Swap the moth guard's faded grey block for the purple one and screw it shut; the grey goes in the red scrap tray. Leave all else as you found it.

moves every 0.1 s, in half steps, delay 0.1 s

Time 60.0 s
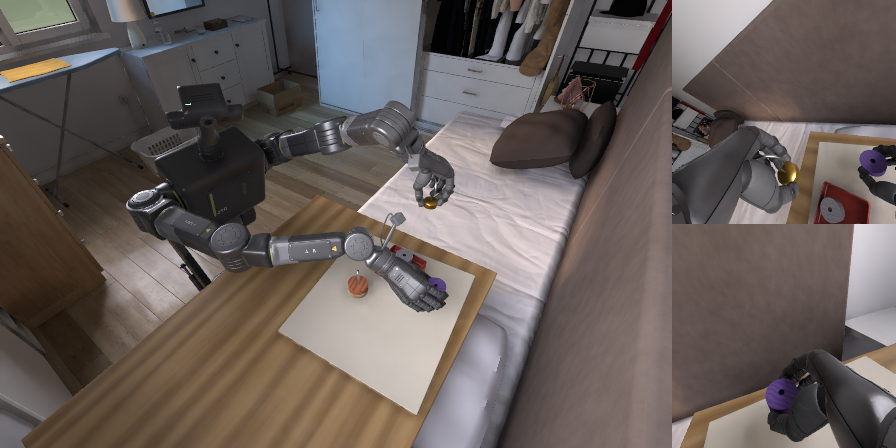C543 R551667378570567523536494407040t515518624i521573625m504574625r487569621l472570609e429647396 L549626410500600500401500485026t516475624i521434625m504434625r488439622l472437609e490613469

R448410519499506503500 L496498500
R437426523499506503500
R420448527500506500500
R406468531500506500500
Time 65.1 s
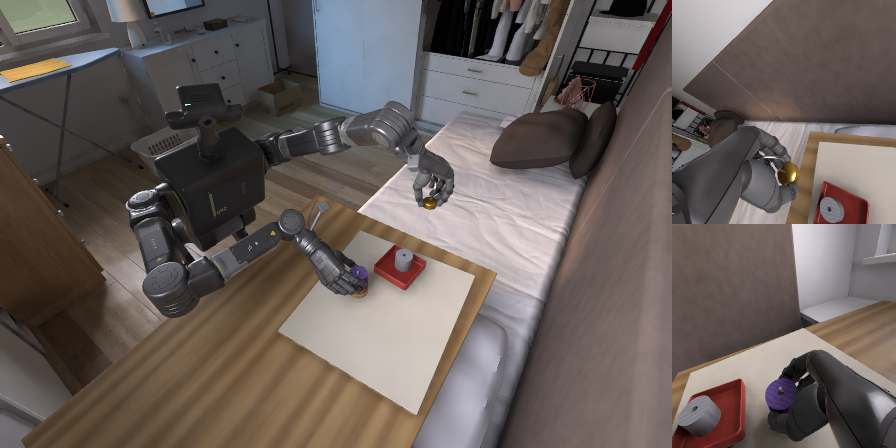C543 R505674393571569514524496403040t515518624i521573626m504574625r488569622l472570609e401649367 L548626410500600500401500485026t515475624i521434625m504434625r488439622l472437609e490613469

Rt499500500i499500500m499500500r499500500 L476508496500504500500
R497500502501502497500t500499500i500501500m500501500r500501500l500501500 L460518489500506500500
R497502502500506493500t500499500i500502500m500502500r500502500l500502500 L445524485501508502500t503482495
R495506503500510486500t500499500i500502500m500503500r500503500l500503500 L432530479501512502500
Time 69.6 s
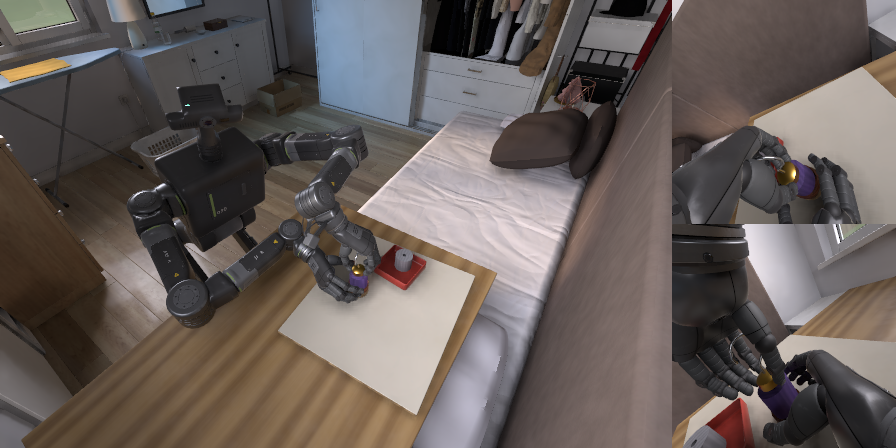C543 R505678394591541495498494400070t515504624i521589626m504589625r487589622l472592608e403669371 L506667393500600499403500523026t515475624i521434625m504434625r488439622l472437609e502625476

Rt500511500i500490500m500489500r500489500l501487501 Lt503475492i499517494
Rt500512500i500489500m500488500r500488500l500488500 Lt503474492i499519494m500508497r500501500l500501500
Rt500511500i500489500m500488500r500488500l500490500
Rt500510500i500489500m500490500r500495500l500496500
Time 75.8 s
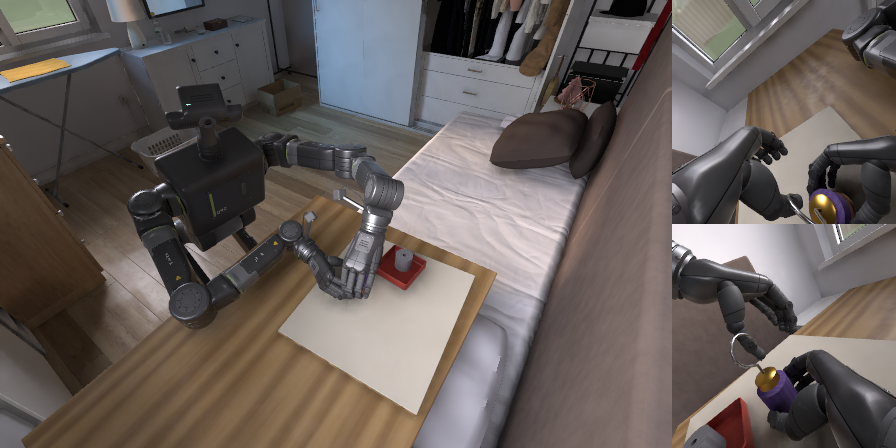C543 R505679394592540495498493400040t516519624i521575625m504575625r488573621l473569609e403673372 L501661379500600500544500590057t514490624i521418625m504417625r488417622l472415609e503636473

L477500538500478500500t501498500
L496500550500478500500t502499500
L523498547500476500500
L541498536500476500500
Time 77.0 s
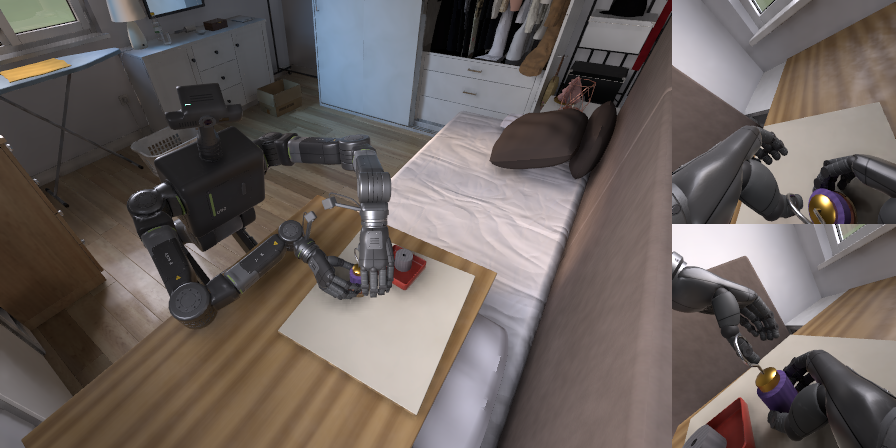C543 R505679394592540495498493400040t516519624i521575625m504575625r488573621l473569609e403673372 L509662379500600500497500600058t514491624i521418625m504417625r488417622l472415609e505633478

L460498523499478498500t501498500
L476500544499478498500
L500498552500478500500t502500500e519486549
L522498550501478502500
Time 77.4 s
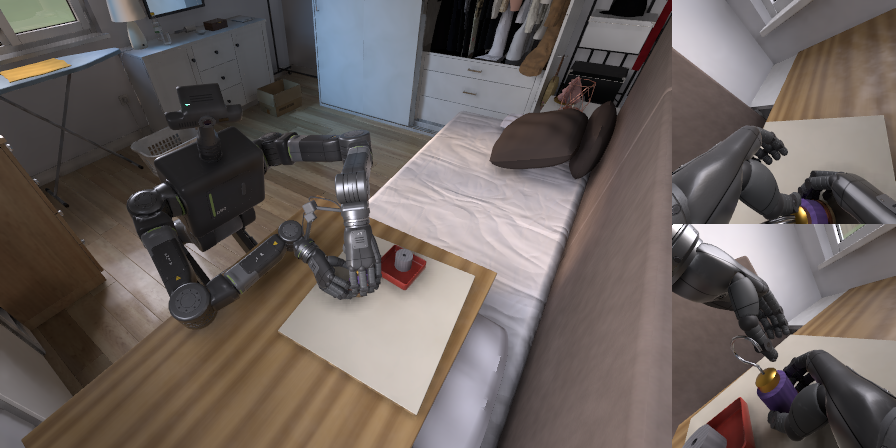C543 R505679394592540495498493400040t515519624i521575625m504575625r488573621l473569609e403673372 L502662382500600499483501599055t514488624i521418625m504417625r488417622l472415609e507631483

L543498539500476500500
L555500520500478500500t500502500
L555500494500478500500
L546500471500478500500t498502500
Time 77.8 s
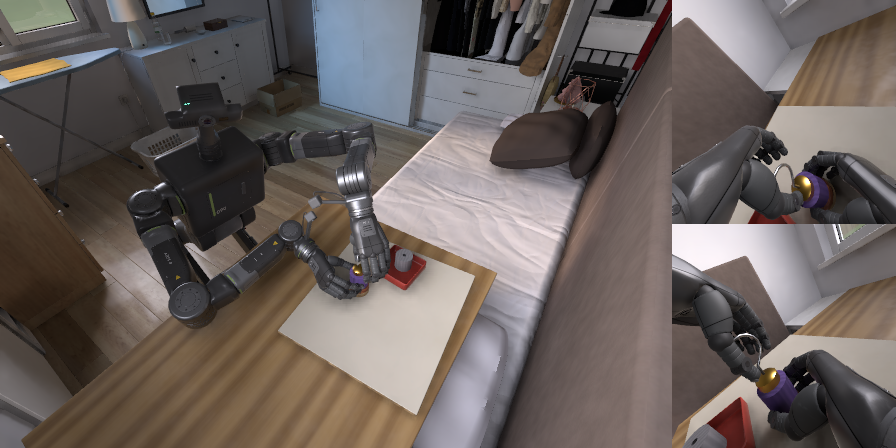C543 R505679394592540495498493400040t515519624i521575625m504575625r488573621l473569609e403673372 L511662390500600499466501594056t517488624i521418625m504417625r488417622l472415609e510630489

L523498457502478499500
L501498452502478499500t498499500
L477498463500478500500e473484458
L463498478499478498500t500498500
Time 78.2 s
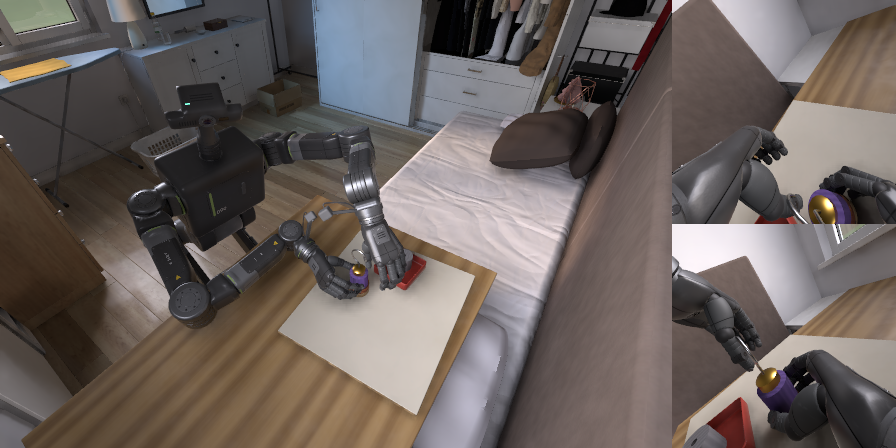C543 R505679394592540495498493400040t515519624i521575625m504575625r488573621l473569609e403673372 L516662383500600500453500588058t514491624i521418625m504417625r488417622l472415609e506629482

L454498503499478498500
L457500525500478500500t502499500
L475498546500478500500
L498498558500478500500
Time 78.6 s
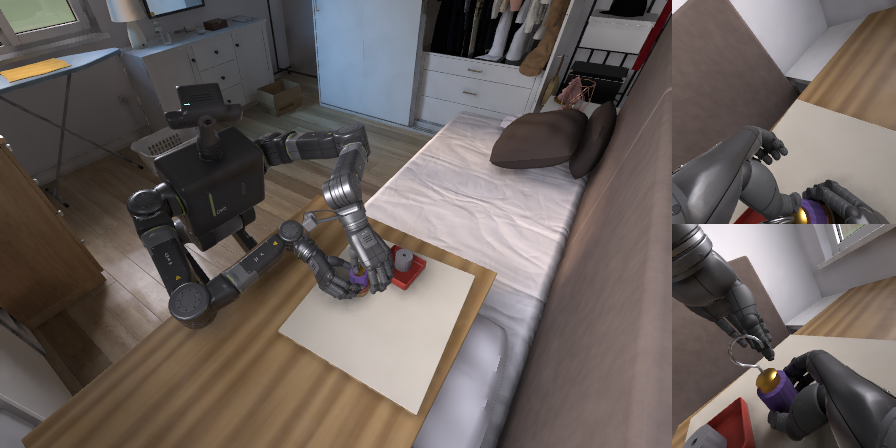C543 R505679394592540495498493400040t515519624i521575625m504575625r488573621l473569609e403673372 L507662383500600500438500579055t514487624i521418625m504417625r488417622l472415609e505625482

L522498554500478500500
L541500543500478500500e511492529
L551500517501478502500t499502500
L554500496501478502500
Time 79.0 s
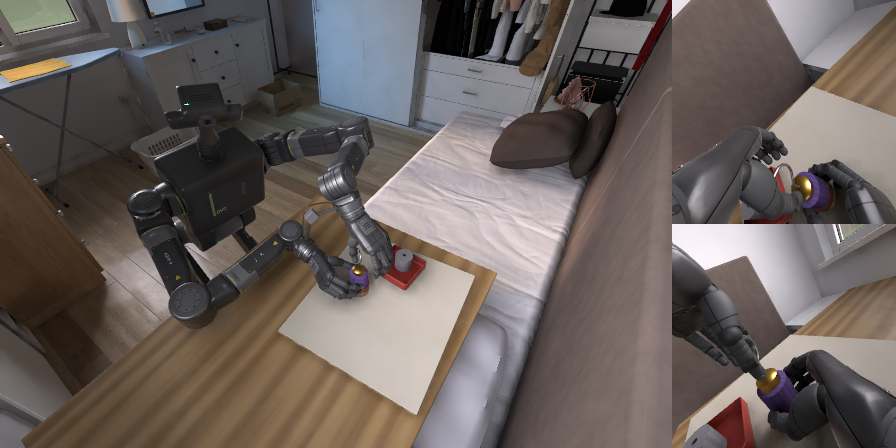C543 R505679394592540495498493400040t515519624i521575625m504575625r488573621l473569609e403674372 L513662393500600499426501568056t516488624i521418625m504417625r488417622l472415609e507623488

L540498473502478499500
Rr500497500 L522500460502478499500
L496498455500478500500t499499501
L475498464499478498500t500498501
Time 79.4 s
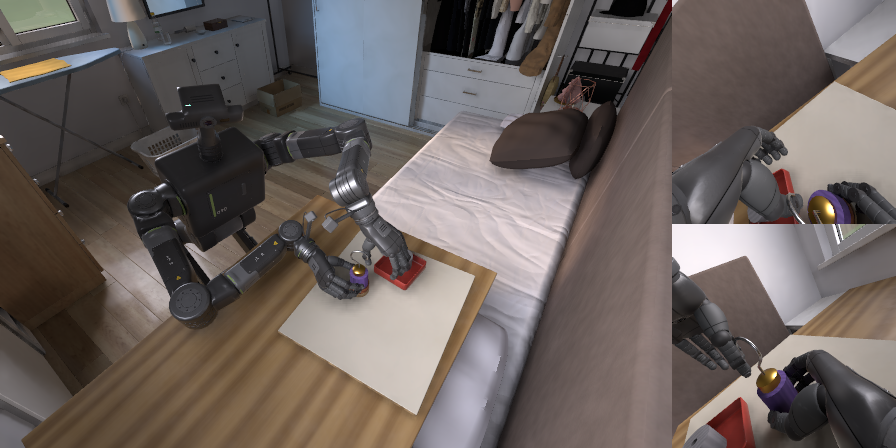C543 R505679394592540495498493400040t515519624i521575625m504575625r488573621l473569609e403674372 L520662388500600500418500557058t515490624i521418625m504417625r488417622l472415609e504624481

L457498484499478498500
L450498508500478500500t501499500
L458498531500478500500e496482505
L471498549500478500500t501501499
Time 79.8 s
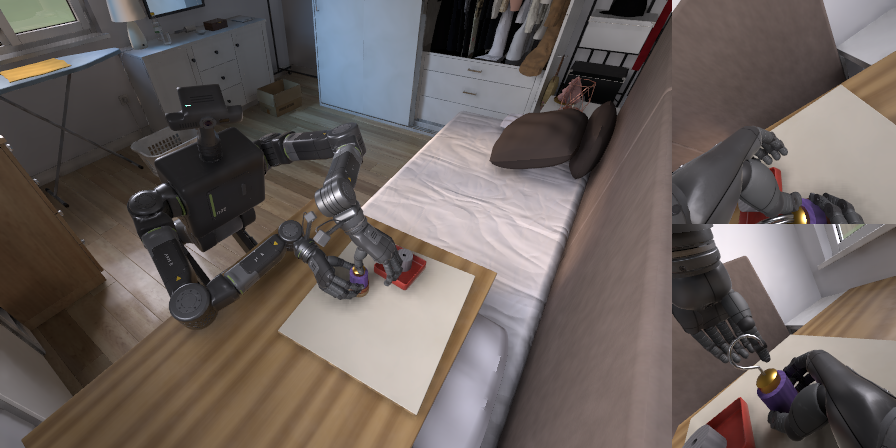C543 R505679394592540495498493400040t515519624i521575625m504575625r488574622l473569609e403674372 L512662385500600499409500541054t514487625i521418625m504417625r488417622l472415609e500621475

L491500550500482500500t501502499
L507502541502486499500t500503499
L508498521502492499500
L503498508
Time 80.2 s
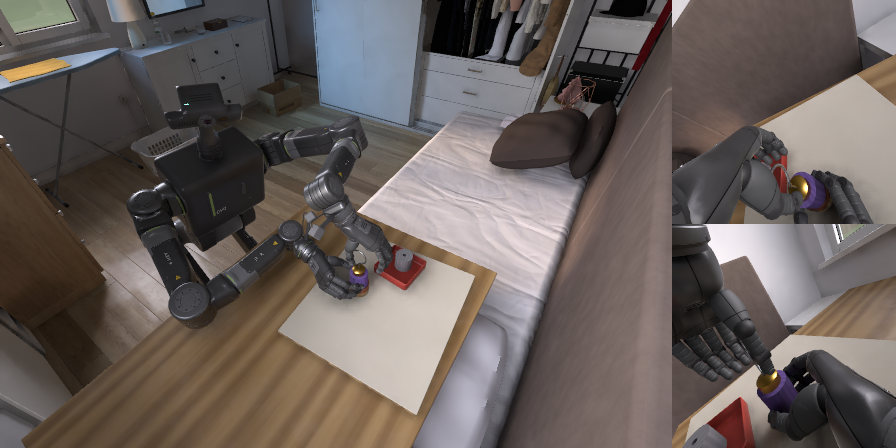C543 R505679394592540495498493400040t515519624i521575625m504575625r488574622l473569609e403673372 L511662394501600499405501530056t516489624i521418625m504417625r488417622l472415609e502620480

Lt498501500
hold
hold
Lt498499500
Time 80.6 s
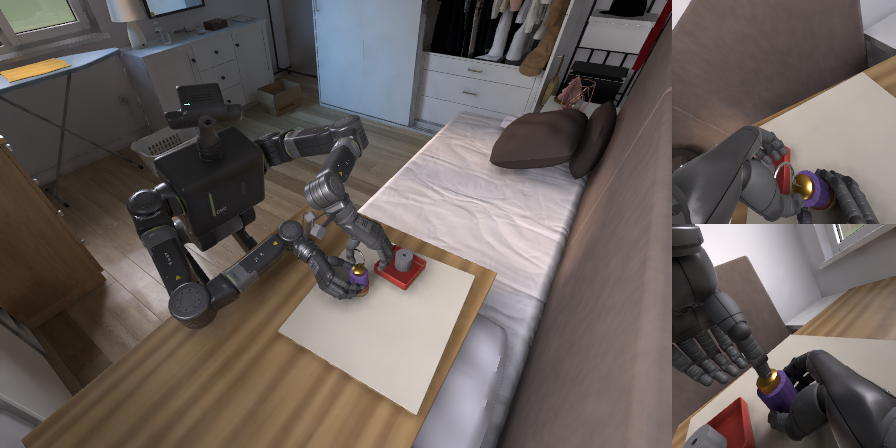C543 R505679394592540495498493400040t515519624i521575625m504575625r488574622l473569609e403673372 L511662394501600500404501529057t516490624i521418625m504417625r488417622l472415609e502620480

hold
hold
L501500502t499499501
hold
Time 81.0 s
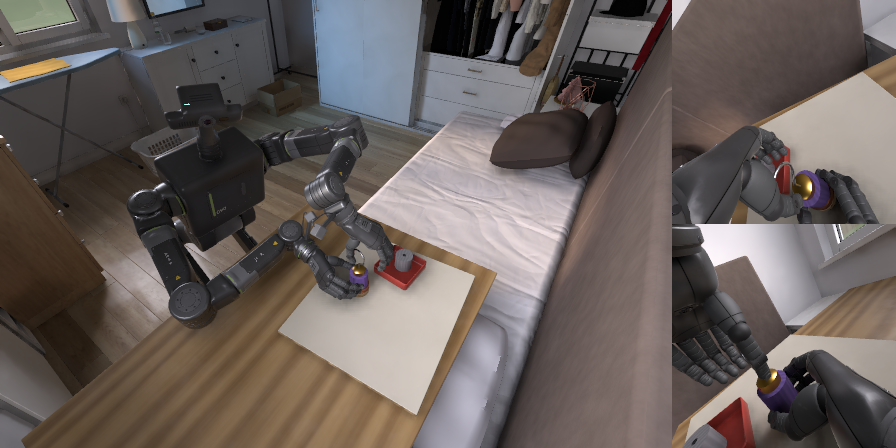C543 R505679394592540495498493400040t515519624i521575625m504575625r488574622l473569609e403673372 L511662394501600500404501529057t515490624i521418625m504417625r488417622l472415609e502620480

hold
L500498500t499498500
hold
L496498500
